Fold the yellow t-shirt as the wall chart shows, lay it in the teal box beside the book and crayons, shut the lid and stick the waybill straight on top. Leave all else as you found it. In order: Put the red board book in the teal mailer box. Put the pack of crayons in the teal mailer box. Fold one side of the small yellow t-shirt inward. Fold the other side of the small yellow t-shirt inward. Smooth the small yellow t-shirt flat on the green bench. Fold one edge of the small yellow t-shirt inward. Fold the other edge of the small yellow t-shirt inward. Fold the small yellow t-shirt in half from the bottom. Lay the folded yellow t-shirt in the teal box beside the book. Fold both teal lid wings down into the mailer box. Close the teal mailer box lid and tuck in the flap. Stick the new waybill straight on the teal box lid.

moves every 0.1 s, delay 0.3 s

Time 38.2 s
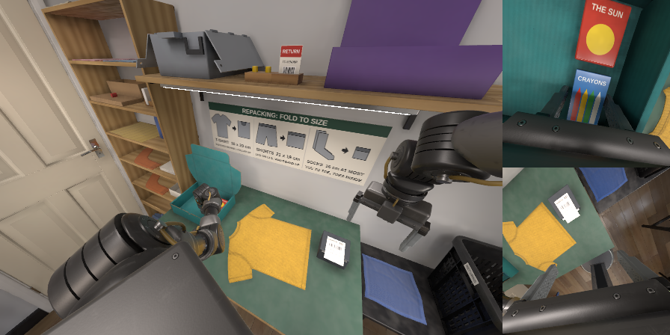C534 R583598315500600500569500427110e580500252 L447698411507599513588500453064e466634334 E546534

L500486500501500500500
L500471500502500499500
L500463500503500499500
L500464499504500498500
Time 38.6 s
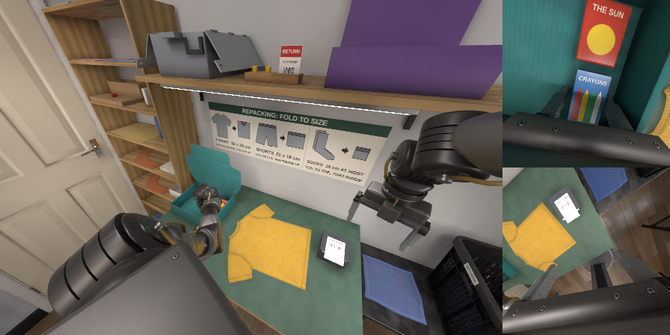C534 R583598315500600500569500427110e580500252 L447698411507599513588500453064e466634334 E546534

L500468498504500498500
L499471498503500498500
L499478498503500498500
L499483498503500498497
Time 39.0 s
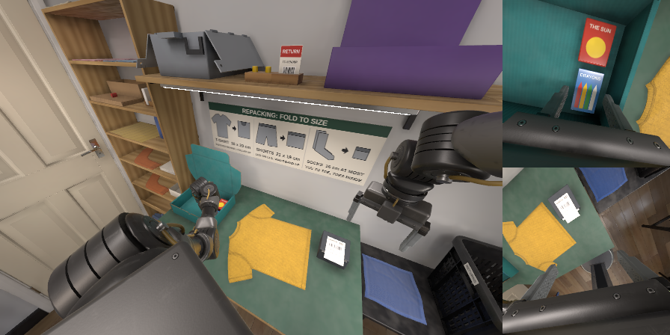C534 R583598315500600500569500427110e580500252 L447684411508598517588501453064e462636332 E546534

L501489494503501497500
L503491490504501497500
L508494483504501497497
L513495477504502498495
